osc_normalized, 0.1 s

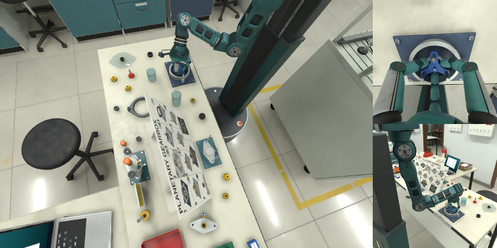R 354 -152 38, -1 1 -100, -72 -69 0, 31, tips 0 -24 152, 20 11 151, -22 12 152. Base. Camera 681 379 787, -24 -29 -93, -86 51 6

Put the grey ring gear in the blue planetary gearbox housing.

[0.001, -0.001, 0.056, 0.000, 0.000, 0.000, 0.51, 0.000, 0.000, 0.000, 0.005, 0.003, 0.006, 0.000, 0.000, 0.000, 0.000, 0.000, 0.000]
